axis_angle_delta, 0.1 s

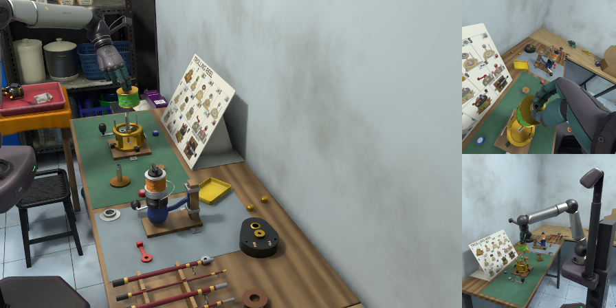R 428 278 247, 25 8 -96, 33 -94 1, 13, tips 15 32 125, 24 61 126, 6 59 125, -10 43 56, -22 42 51. Base. Camera 689 -1187 794, 6 88 -48, 100 -5 3

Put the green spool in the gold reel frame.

position: -1.6 1.7 -0.8; rotation: 0.25 0.43 -0.87 1.3; gripper: 0.0; thumb: 0.3 1.6 -0.5; index: -0.1 -1.0 -0.3; middle: -0.1 -0.6 -0.3; ring: 0.0 0.0 0.0; little: 0.1 -0.1 0.0
base: 0.0 0.0 0.0
